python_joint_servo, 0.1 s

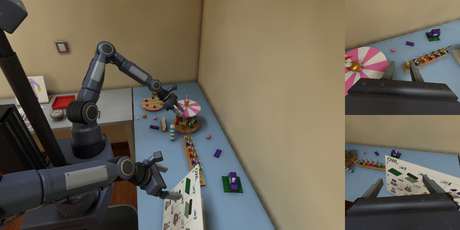R joints 102 19 108 138 94 -22 53, 413 -216 338, 68 18 -71, 26 -97 0, 110. L joints 57 40 42 102 -17 12 130, 563 330 221, 64 -31 -71, -44 -90 -1, 40. Torso joints 576. Base. Camera 348 -665 987, 13 78 -61, 99 -17 -1
right.servo_j([1.779, 0.338, 1.892, 2.412, 1.644, -0.392, 0.931])
right.gripper.move(0.110)
left.servo_j([1.003, 0.706, 0.725, 1.777, -0.299, 0.205, 2.276])
left.gripper.move(0.040)
torso.move(0.576)
base.move(0.000, 0.000, 0.000)

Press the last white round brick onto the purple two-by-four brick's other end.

right.servo_j([1.779, 0.338, 1.894, 2.412, 1.644, -0.393, 0.931])
left.servo_j([1.238, 0.696, 0.859, 1.819, -0.262, 0.248, 2.155])
